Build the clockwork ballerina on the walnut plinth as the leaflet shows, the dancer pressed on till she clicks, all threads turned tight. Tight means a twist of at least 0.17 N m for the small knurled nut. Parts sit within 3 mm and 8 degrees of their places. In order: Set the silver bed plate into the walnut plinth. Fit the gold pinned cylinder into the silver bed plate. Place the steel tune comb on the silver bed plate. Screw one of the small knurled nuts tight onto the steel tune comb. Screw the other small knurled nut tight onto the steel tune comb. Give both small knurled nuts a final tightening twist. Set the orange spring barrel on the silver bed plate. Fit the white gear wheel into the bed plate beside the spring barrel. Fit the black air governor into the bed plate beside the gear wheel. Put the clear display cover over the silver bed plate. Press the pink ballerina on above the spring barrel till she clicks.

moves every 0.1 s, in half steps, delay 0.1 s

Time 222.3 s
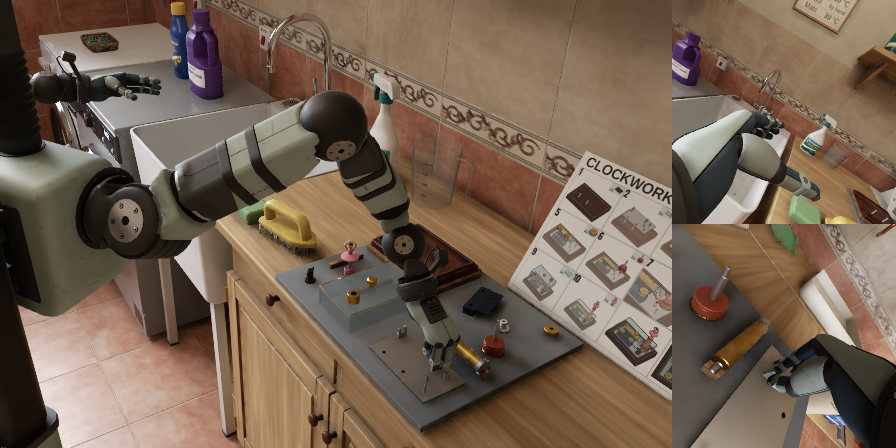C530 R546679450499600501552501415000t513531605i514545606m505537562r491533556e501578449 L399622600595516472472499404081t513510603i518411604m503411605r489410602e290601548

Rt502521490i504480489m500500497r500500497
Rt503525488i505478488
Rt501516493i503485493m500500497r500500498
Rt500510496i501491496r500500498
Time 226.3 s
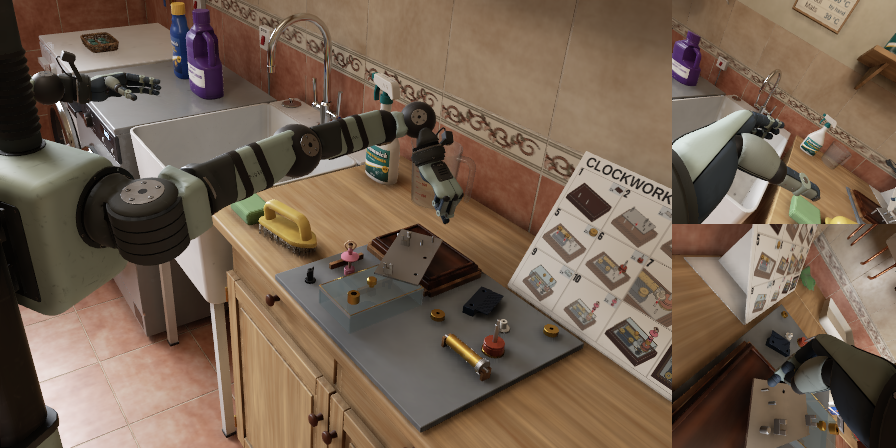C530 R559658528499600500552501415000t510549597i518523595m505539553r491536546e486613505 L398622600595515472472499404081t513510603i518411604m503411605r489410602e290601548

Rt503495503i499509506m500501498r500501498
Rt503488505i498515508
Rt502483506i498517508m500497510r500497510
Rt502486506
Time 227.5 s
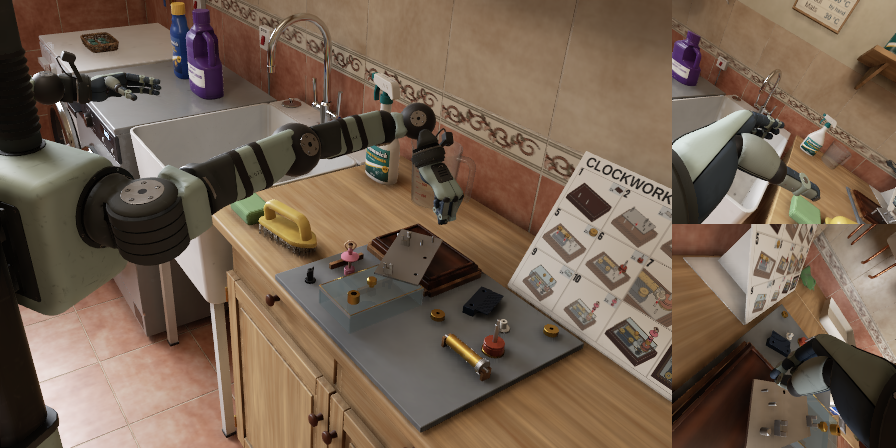C530 R559658527500600501552501415000t507538602i516538604m505537563r491534556e486612506 L398622600595516472472499404081t513510603i518411604m503411605r489410602e290601548

Ri501502501m500500497r500500498
R497498497500496500500
R492498497502482499500t502496501i500503501m500500499
R486498493501468497500t502492502i499509502m500500501r500500501
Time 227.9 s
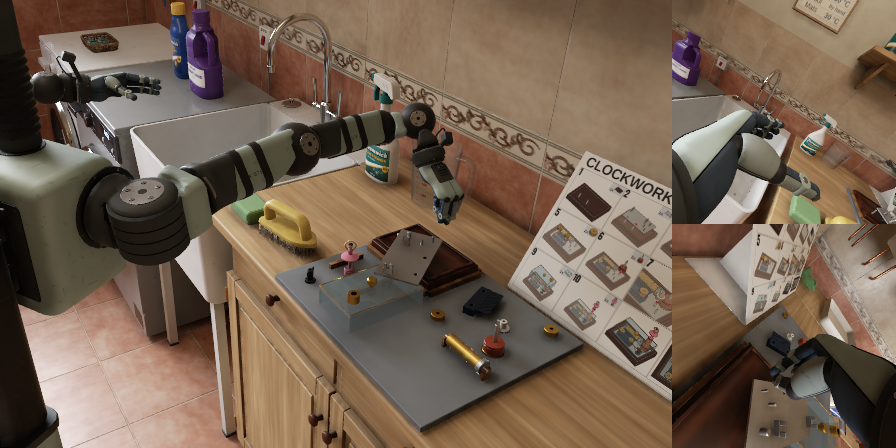C530 R559658528499600501555501416000t509535602i517541605m505537560r491534554e486612506 L399622600595516472472499404081t513510603i518411604m503411605r489410602e290601548

R482498488497460497500t501489501i498513501m500500502r500500502e490416491
R479496487495454498500t501491501i498511500e504388466
R480494493497448497500
R481496495498444496500t501499501i498503500m500500501
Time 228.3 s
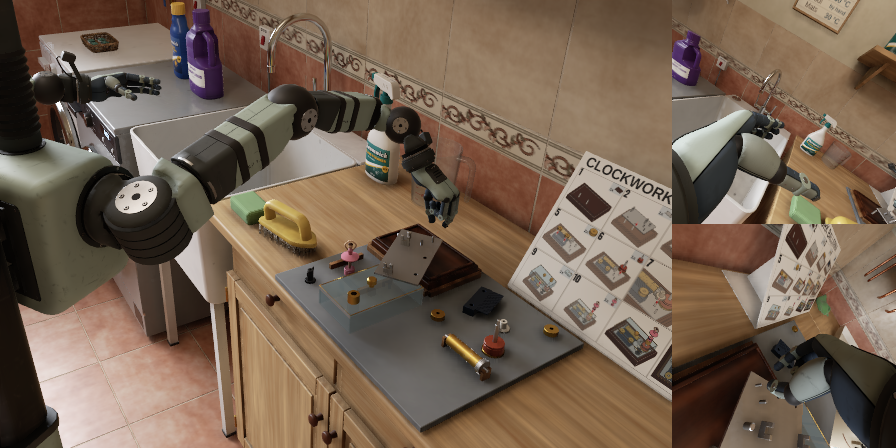C530 R555658526500600499578499437008t511525603i516553606m505537562r491534555e484594503 L398622600595515472472499404081t513510603i518411604m503411605r489410602e290601548

R481498497498444496500
R483500496498444496500
R484500498498444496500i500499500
R485498495499444498500t501500500i500499500
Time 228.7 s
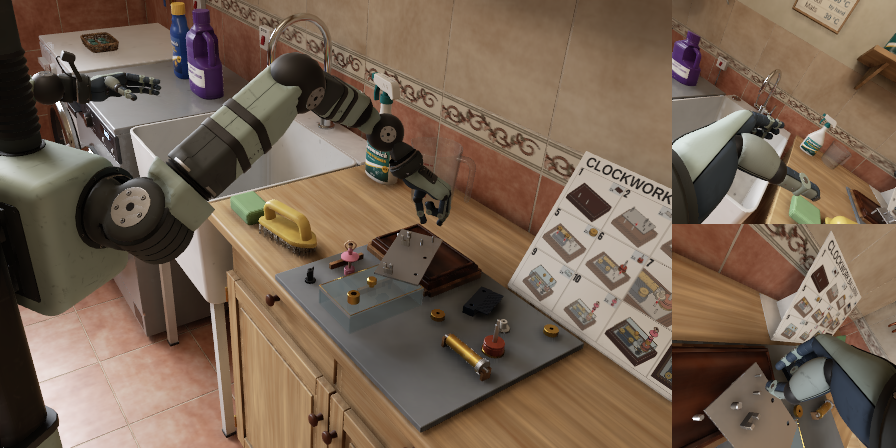C530 R552657526504600499597496475009t511524604i514555606m505537562r491534556e487577489 L398622600595515472472499404081t513510603i518411604m503411605r489410602e290601548

R484498493499446498500i499499500
R484498493501444497500t501500500
R484498493501444497500
R487496495501446497500
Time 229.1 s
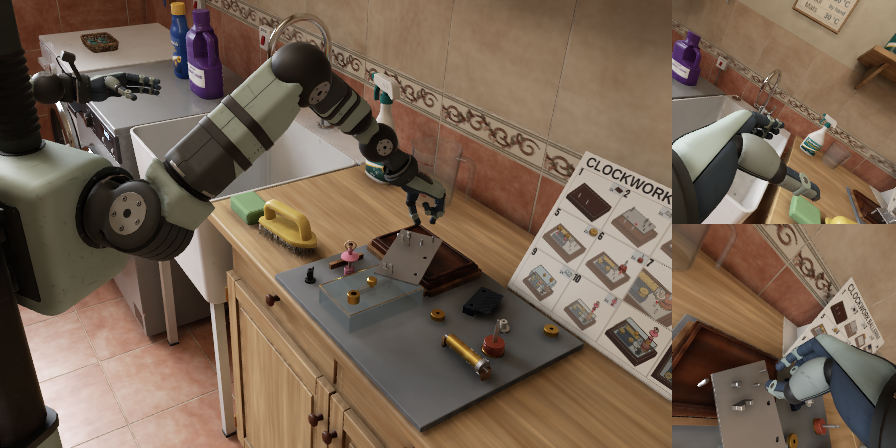C530 R548657526505600501599494516009t512524604i513554606m505537562r491534556e489570476 L398622600595515472472499404081t513510603i518411604m503411605r489410602e290601548

R487496495500446496500
R485498495503444497500t500501500
R484498493503444497500
R484496493501444497500
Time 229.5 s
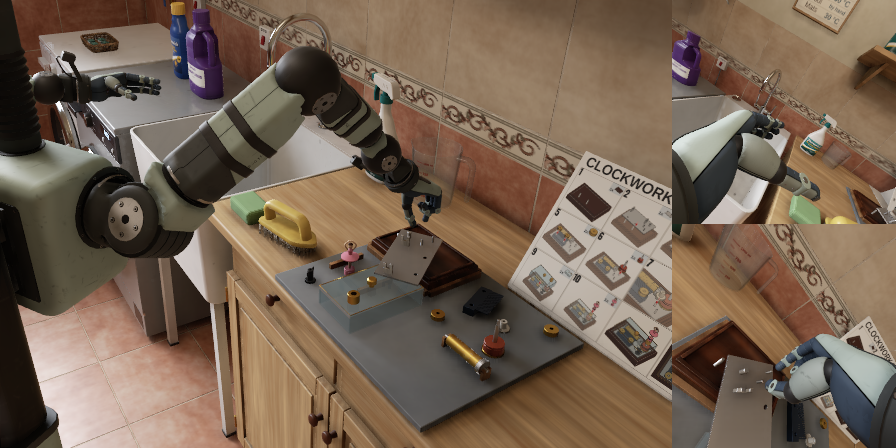C530 R545657525507600504584492554008t512525604i513554606m505537562r491534556e492568462 L398622600595515472472499404081t513510603i518411604m503411605r489410602e290601548

R483496494501444497500
R480498493501444497500
R480500493503448497500
R485506495502462499500
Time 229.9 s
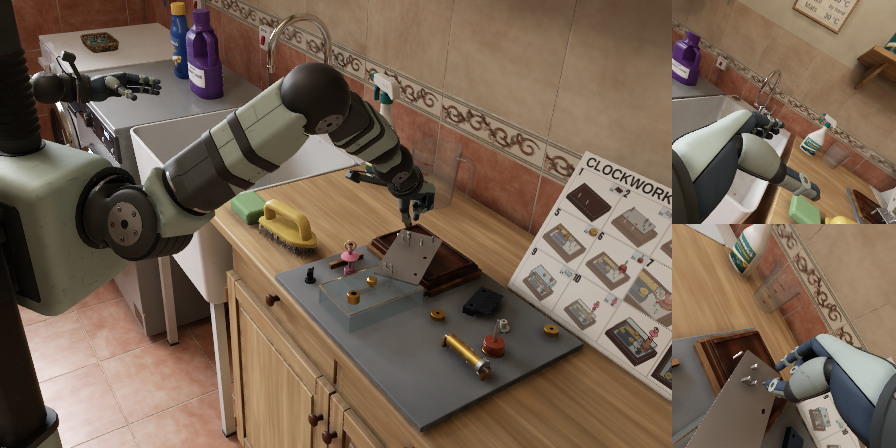C530 R541656524506599508555490583008t512525604i513554606m505537562r491534556e495569450 L399622600595516472472499404081t513510603i518411604m503411605r489410602e290601548

R490510497502478499500
hold
R497502499500498500500
hold
